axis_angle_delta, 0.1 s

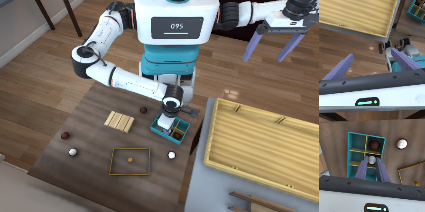R 449 -35 38, 0 0 -100, 86 -51 0, 26. L 280 329 309, 0 0 -100, 0 -100 0, 128. Base. Camera 774 -105 735, -55 4 -84, 4 100 2

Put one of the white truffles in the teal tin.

right position: 0.0 0.0 0.0; rotation: -0.49 -0.81 -0.31 0.1; gripper: 2.5
